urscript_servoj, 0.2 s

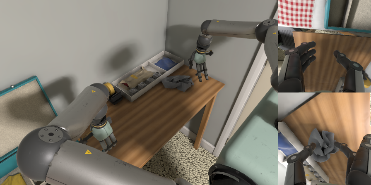R joints 107 58 -127 68 -65 15 -58, 590 -543 101, 12 0 -99, -93 34 -11, 49, tips 0 -34 145, 23 101 130, 0 34 147, -23 99 132. L joints 113 32 -123 101 -65 11 -22, 560 193 135, 8 1 -100, 100 2 8, 49, tips 0 34 145, 23 -33 147, 0 -32 147, -23 -33 147. Torso joints 704. Base. Camera 96 404 886, 53 -49 -69, -70 -71 -3
servoj([1.8659, 1.0087, -2.2096, 1.1919, -1.1424, 0.2611, -1.0125]) # right
rq_move(155) # right
set_thumb([0.000, -0.034, 0.145]) # right
set_index([0.023, 0.101, 0.130]) # right
set_middle([0.000, 0.034, 0.147]) # right
set_ring([-0.023, 0.099, 0.132]) # right
servoj([1.9744, 0.5607, -2.1503, 1.7643, -1.1295, 0.1898, -0.3835]) # left
rq_move(156) # left
set_thumb([0.000, 0.034, 0.145]) # left
set_index([0.023, -0.033, 0.147]) # left
set_middle([0.000, -0.032, 0.147]) # left
set_ring([-0.023, -0.033, 0.147]) # left
set_torso([0.704])
set_base([0.000, 0.000, 0.0000])

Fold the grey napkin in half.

servoj([1.8267, 1.0366, -2.1562, 1.2002, -1.1444, 0.2297, -1.1165]) # right
rq_move(173) # right
set_thumb([0.000, -0.029, 0.145]) # right
set_index([0.023, 0.103, 0.129]) # right
set_middle([0.000, 0.029, 0.147]) # right
set_ring([-0.023, 0.103, 0.129]) # right
rq_move(155) # left
set_thumb([0.000, 0.035, 0.145]) # left
set_middle([0.000, -0.033, 0.147]) # left
